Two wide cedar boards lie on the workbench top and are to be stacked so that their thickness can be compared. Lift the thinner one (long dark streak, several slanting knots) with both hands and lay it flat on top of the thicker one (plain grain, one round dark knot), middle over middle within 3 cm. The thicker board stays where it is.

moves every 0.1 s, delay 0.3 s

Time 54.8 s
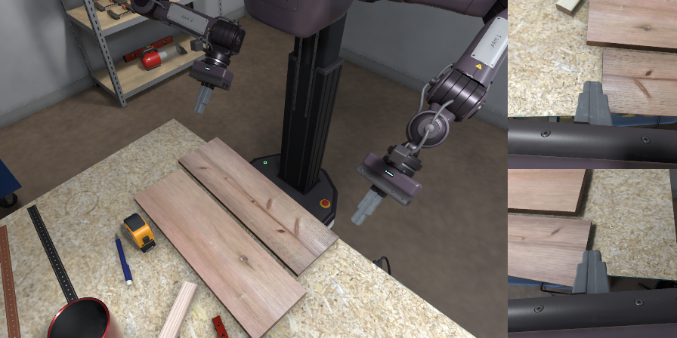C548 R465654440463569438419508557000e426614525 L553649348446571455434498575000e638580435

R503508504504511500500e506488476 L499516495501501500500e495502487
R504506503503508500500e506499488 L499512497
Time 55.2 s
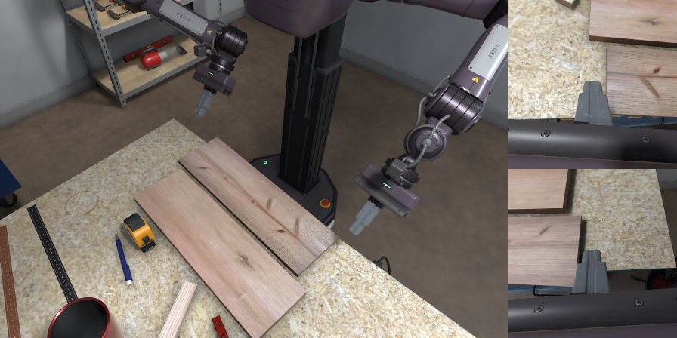C548 R466657441455571446427505568000e423598505 L553656346446572457435497576000e637580431

L500499502
hold
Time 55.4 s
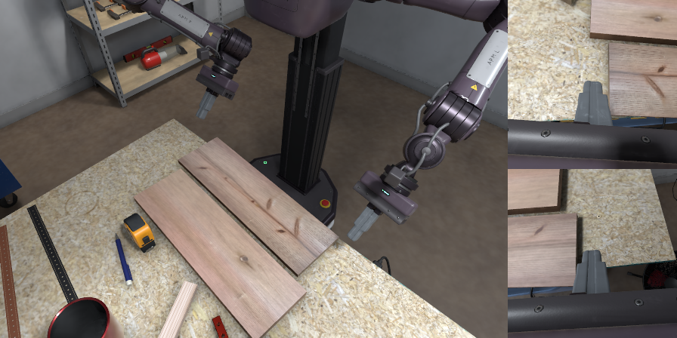C548 R466658441452572450431503572000e425597501 L553658345445572458436496577000e636580429

hold
hold
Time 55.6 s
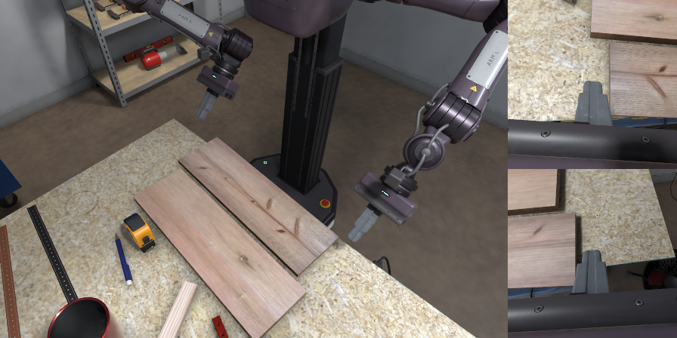C548 R466658441451572451431503573000e425597501 L553658345445572457436497577000e636580429

hold
R501500502 L500498502
R501500503 L500497503
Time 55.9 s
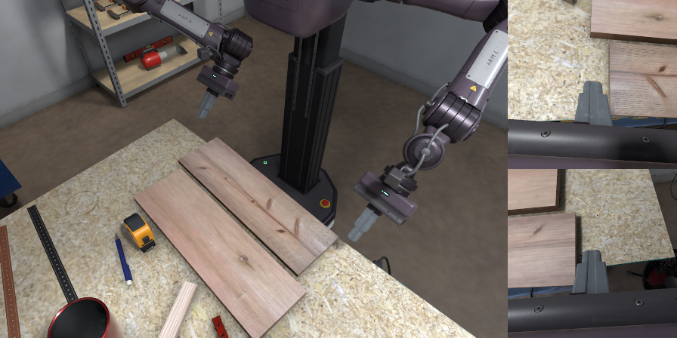C548 R467658441452572451431503573000e425597501 L553659345445572457436497577000e636580429

hold
hold
R500499501
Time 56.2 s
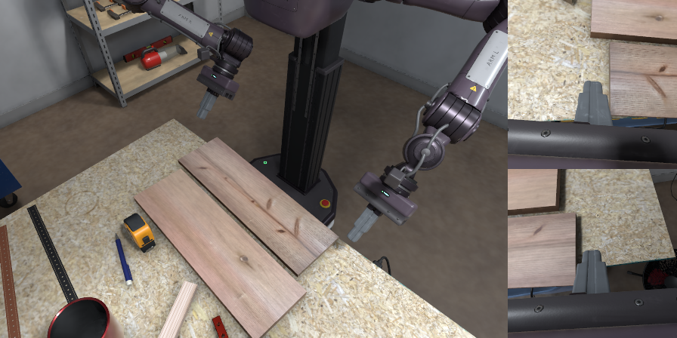C548 R467658441452572451431504573000e425597501 L553658345445572457436497577000e636580429

L499500501
R497504497 L495504498
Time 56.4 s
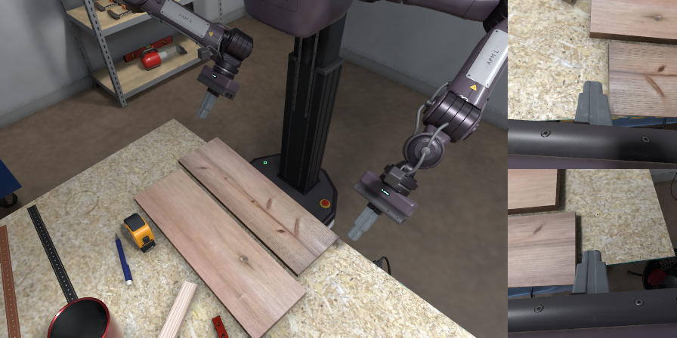C548 R467658441452572451431504573000e425597501 L553658345445572457436497577000e636580429

R493510491e503529522 L489510495
R490519484e509548538 L482519491e484486465
R487527480 L478527489e475480453
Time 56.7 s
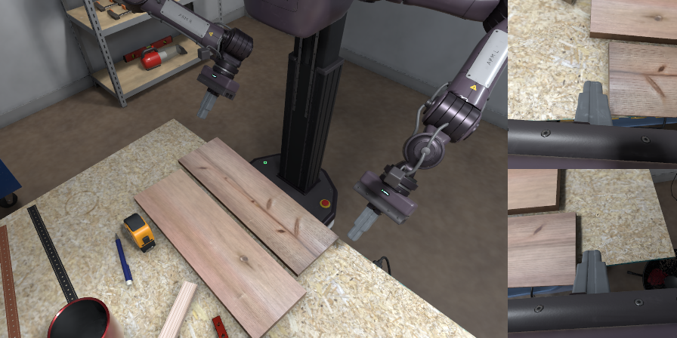C548 R467658441452572451431503572000e425597501 L553658345445572458436497577000e636580429

R487529483 L479529493e472486457
R492526488 L485525496
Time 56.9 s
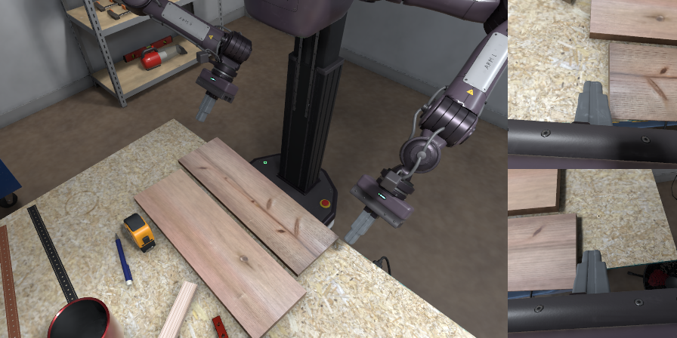C548 R465661439452572451431503573000e425602505 L551661344445572458436496577000e635580425

R497518494 L492517500
R500510497 L495509502
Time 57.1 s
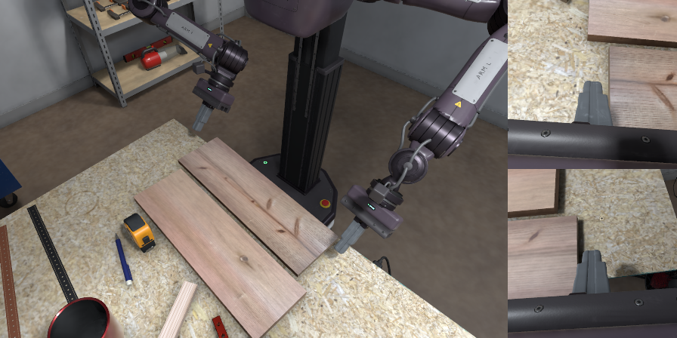C548 R463666434452573451431503573000e429614514 L546667341445572458436497577000e629575415

R503504496 L495503504
R506501495 L495501507
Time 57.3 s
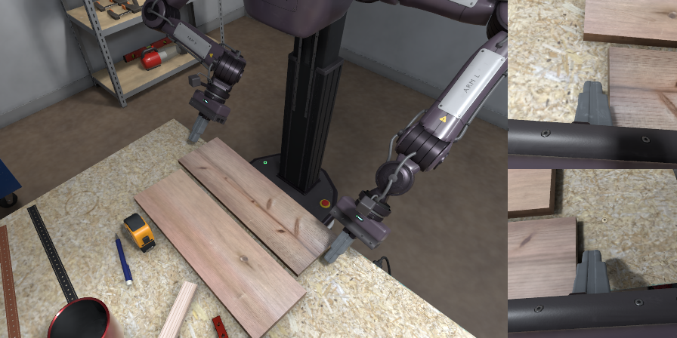C548 R460673431451573451432503573000e435623521 L542673339445572458436496577000e624574408

R507499494500500500500 L494499509
R508498494 L494499510
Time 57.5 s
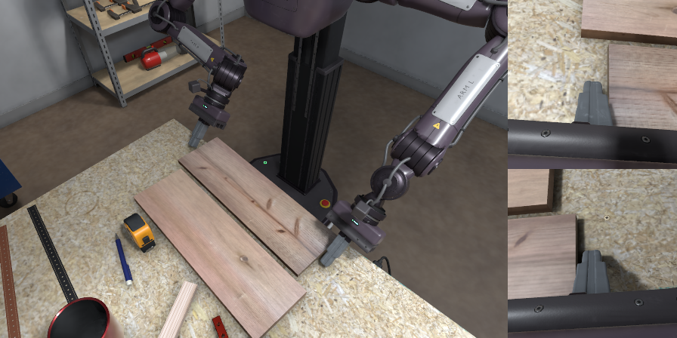C548 R460675430451572451431503573000e438626523 L541675340445572458436496577000e622574406

R508498496 L494498509
R510497495 L493498511
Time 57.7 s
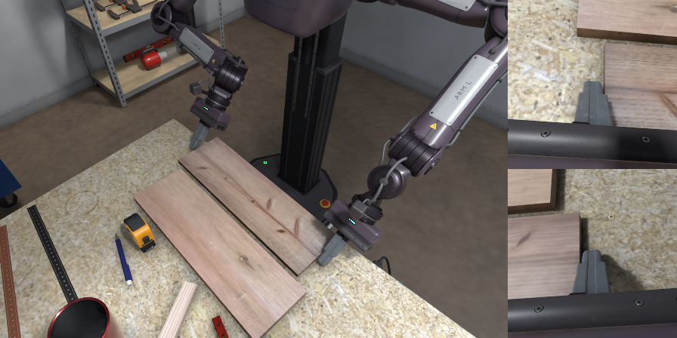C548 R461676429451572451431503573000e439627522 L540676341445572457436497577000e621574405

R511494496 L493494511
R511488497e503502497 L492489512e503496503
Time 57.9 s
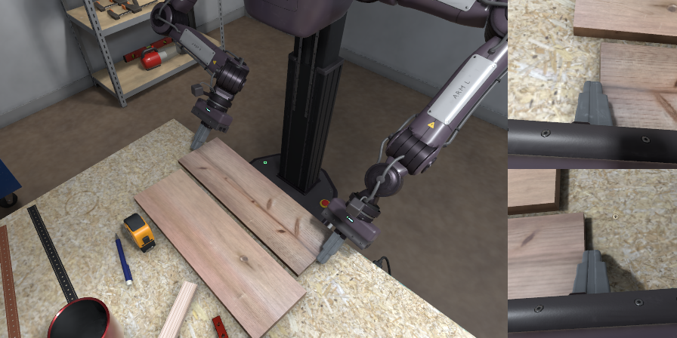C548 R462676428451572452432503573000e439626519 L539676342446572456435498576000e621574405

R510480497e497495491 L492482512e505494505
R509475497 L491477512e507495508
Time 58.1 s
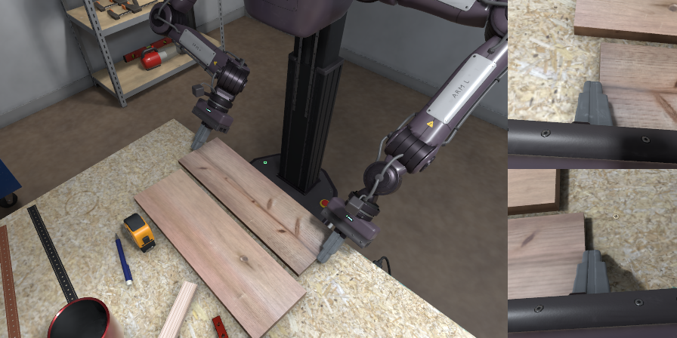C548 R462676428450572453433501574000e438625516 L540676342448572455434499575000e622574406

R508474496 L490477511e507498508
R509478496 L489480510
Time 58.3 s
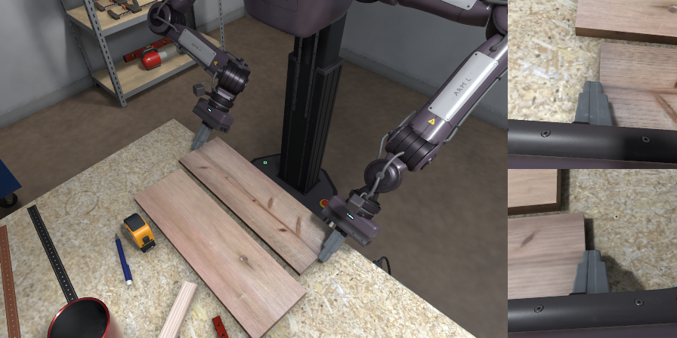C548 R462674428450573453433501574000e438624516 L540674342448572455434499575000e623573407

R509486496 L490488510
R509492496
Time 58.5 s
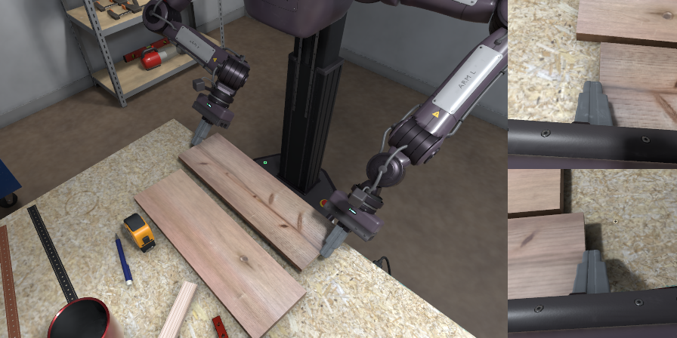C548 R463670428450573453433501574000e435620512 L541670343448573455434499575000e625572409

hold
hold
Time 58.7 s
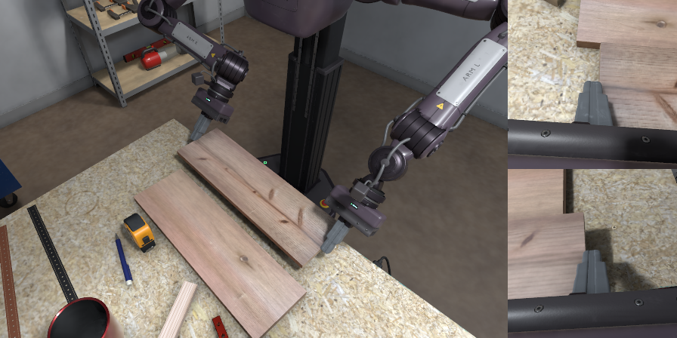C548 R463666428449573453433501574000e433617510 L540666342448573455433499575000e627571411

R505494491 L486497505
R500493483 L481496498
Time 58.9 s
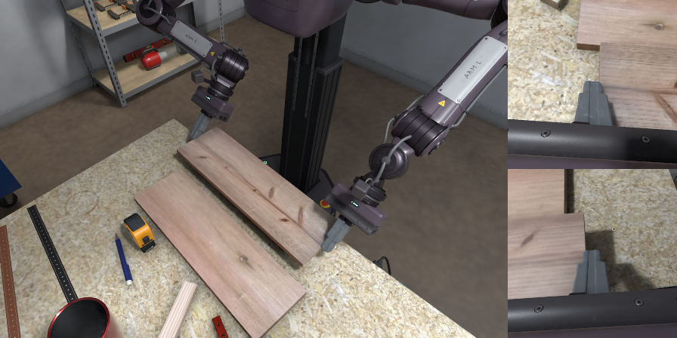C548 R463665428449573453433501574000e433616510 L540665342448573455434499575000e627571412

R492492471 L472495486
R485492461 L466495476
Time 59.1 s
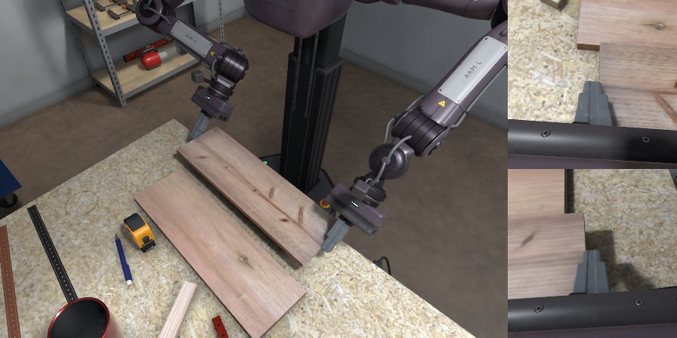C548 R463665428449573453433501574000e433616510 L540665342448573455433499575000e627571412

R481493458 L461495472
R480495457e536525501 L461496471
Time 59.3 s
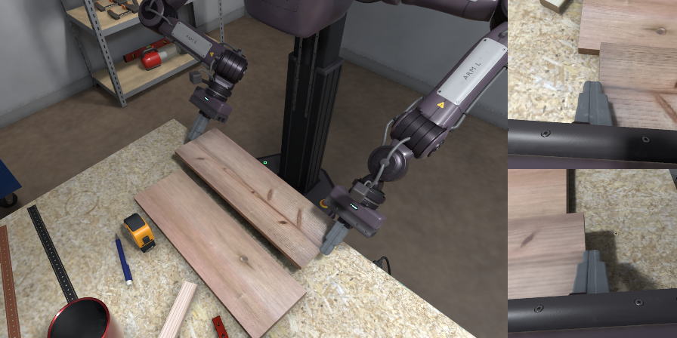C548 R461665425449573453433501574000e435619511 L539664340448573455433499575000e625571410

R481497457 L462499471
R483501460 L463502473
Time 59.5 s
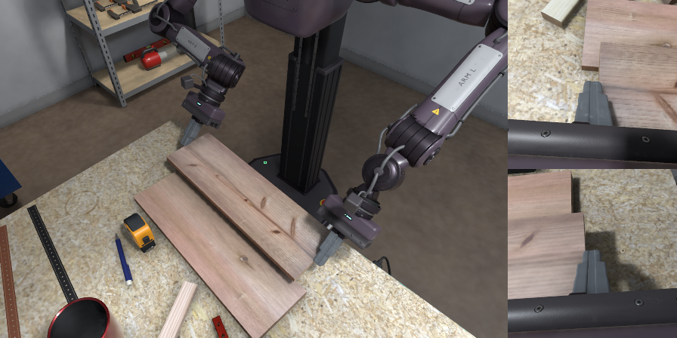C548 R456664417449573453433501574000e441627514 L534664332448573455433499575000e620573404

R488506467 L468506480
R494509475 L474510489
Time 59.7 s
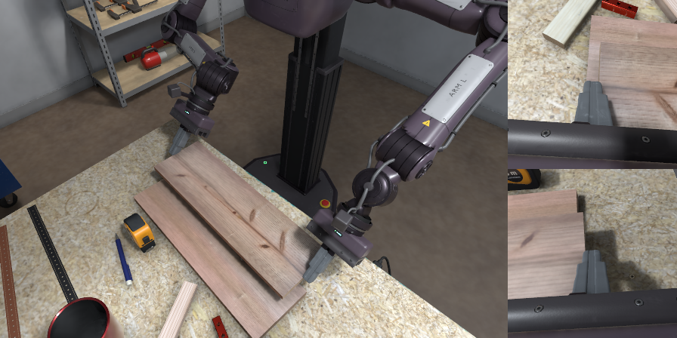C548 R450664409449573454433501574000e448631515 L528664323448573455434499575000e613574398

R501508485 L482509499
R506505492 L487507506501503502500
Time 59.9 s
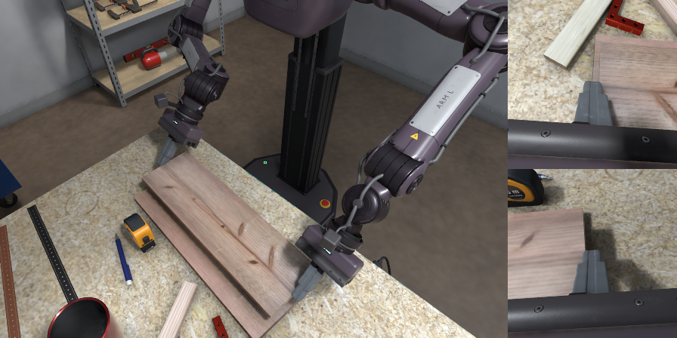C548 R444665401449573454433501574000e453633512 L522665315448573455434499575000e605575393

R509503495 L489505509e488501495
R509502496 L490504510e490500496
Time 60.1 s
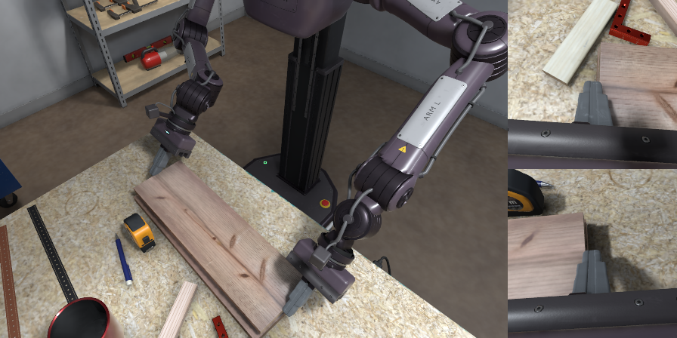C548 R440668396450573454433501574000e456634509 L518668310448573455434499575000e599577390

L489501509e493504497
R508499495 Le495504498
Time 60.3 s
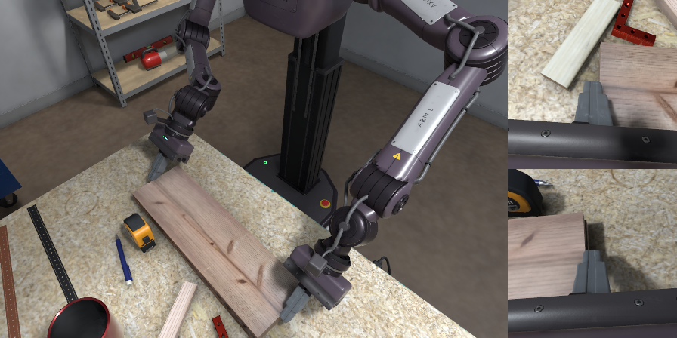C548 R440670395450573453433501574000e457635509 L517670309448573455434499575000e597578389

hold
hold
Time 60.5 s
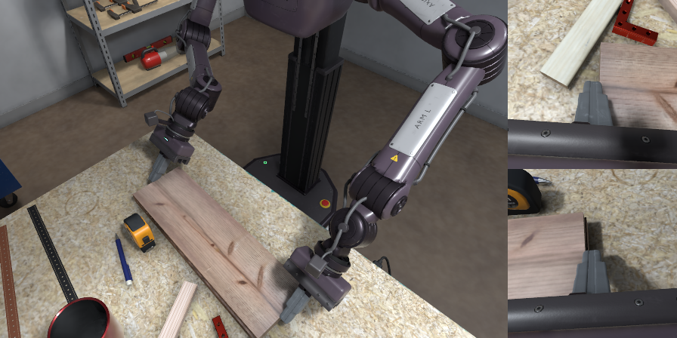C548 R440671395450573453433501574000e458635509 L517671309448573455434499575000e596578388

R497497507499497499540 L500497498502503502540
R488493520499497499540 L511494487502503502540
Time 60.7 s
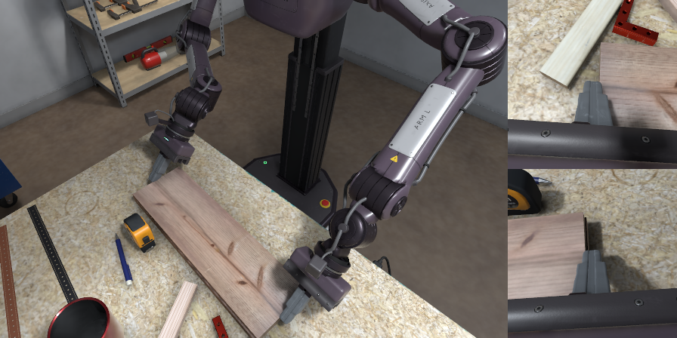C548 R440671395450572453433502574000e458635509 L517671309448572455434499575000e596578388

R486483528498499499540 L525483485500501501540
R495474531499500500540 L530472494500500501540
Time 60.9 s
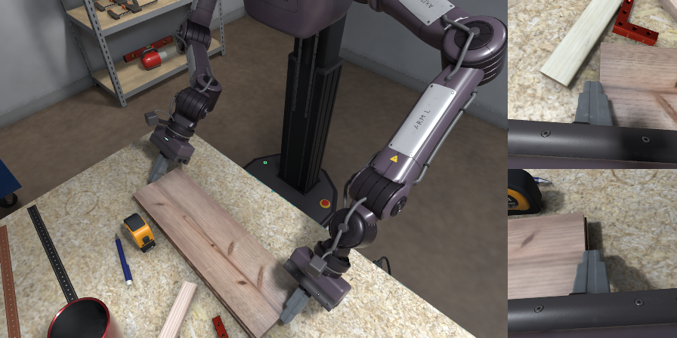C548 R440671395450572453433502574000e458635509 L517671309448572455434499575000e596578388

R507467532499500501540 L532466506500500501540
R517465531499500501540 L532465515499500500540
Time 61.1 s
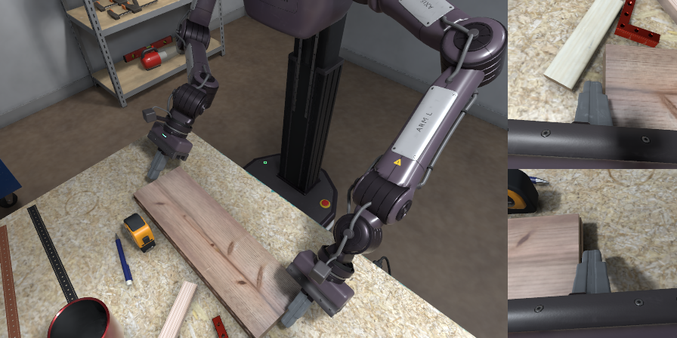C548 R437670398451573452431502573005e456636514 L519670306446572457436497576000e596578388

R523467530499500500540 L531467521499500500540
R526470529500500500540 L529469524500500501540
